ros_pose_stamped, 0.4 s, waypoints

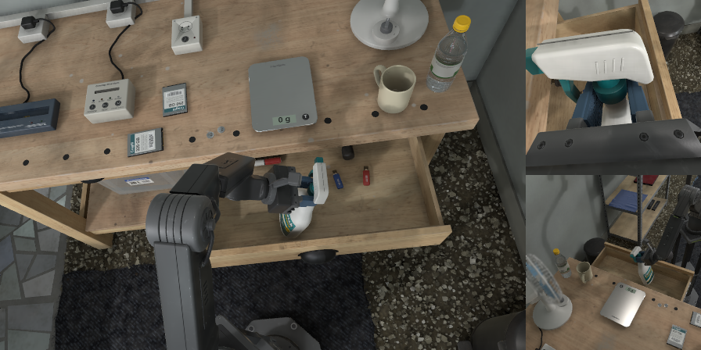R 427 106 197, 61 -61 -50, -71 -71 0, 33. Camera 182 -128 1068, 22 37 -90, 65 -75 -15
pose: {position: {x: 0.4270, y: 0.1065, z: 0.1967}, orientation: {x: 0.801, y: -0.332, z: 0.460, w: 0.191}}
gripper: {position: 0.0327}

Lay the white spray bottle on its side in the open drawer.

pose: {position: {x: 0.4857, y: 0.0471, z: 0.1691}, orientation: {x: 0.847, y: -0.352, z: 0.369, w: 0.151}}
gripper: {position: 0.0000}
